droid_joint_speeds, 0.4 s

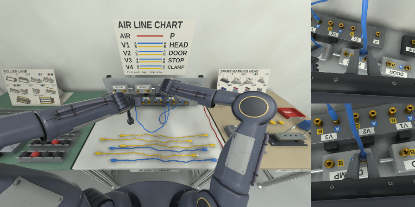R joints 1 39 39 85 -83 49 69, 646 -50 194, 74 7 -67, -2 100 8, 14. L joints -21 9 4 113 -63 29 68, 516 111 214, 74 -11 -66, 1 99 -15, 14. Torso joints 456. Base. Camera 55 -1 626, 74 -1 -67, -1 -100 0

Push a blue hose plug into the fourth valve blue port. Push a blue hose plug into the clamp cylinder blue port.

[0.00, 0.01, 0.00, -0.01, 0.01, 0.01, -0.01, 0.77, 0.00, 0.00, 0.00, 0.00, 0.00, 0.00, 0.00, 1.00, 0.000, -0.001, 0.000, 0.000]
